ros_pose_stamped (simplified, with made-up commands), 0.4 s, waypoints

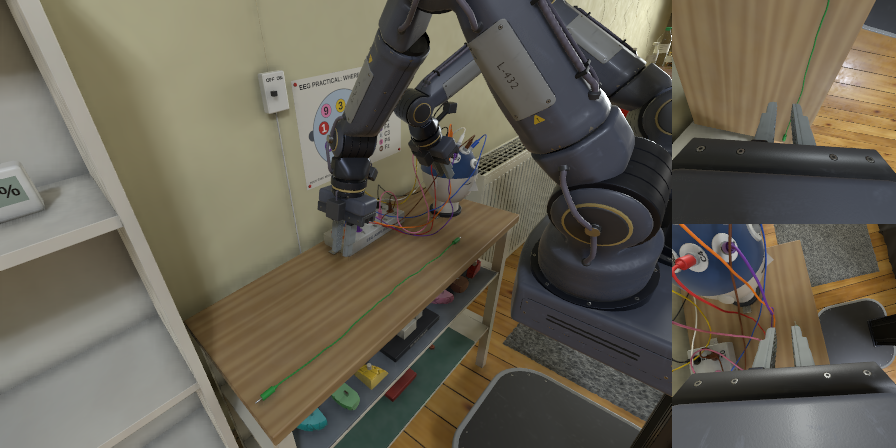R 440 -57 220, -9 -53 -84, -99 14 1, 18. L 445 319 179, 5 19 -98, -99 -13 -7, 18. Base. Camera -1 703 577, 66 -56 -50, -68 -73 -9
right_pose: {position: {x: 0.4397, y: -0.0570, z: 0.2200}, orientation: {x: 0.629, y: -0.724, z: 0.180, w: 0.217}}
right_gripper: {position: 0.0183}
left_pose: {position: {x: 0.4450, y: 0.3192, z: 0.1791}, orientation: {x: -0.750, y: 0.654, z: 0.047, w: 0.089}}
left_gripper: {position: 0.0176}
base: {forward: 0.0000, left: 0.0000, turn_left: 0.000}

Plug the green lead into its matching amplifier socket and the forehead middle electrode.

right_pose: {position: {x: 0.4152, y: -0.0383, z: 0.1231}, orientation: {x: 0.639, y: -0.676, z: 0.251, w: 0.269}}
left_pose: {position: {x: 0.4114, y: 0.4473, z: 0.1239}, orientation: {x: -0.692, y: 0.660, z: 0.199, w: 0.215}}
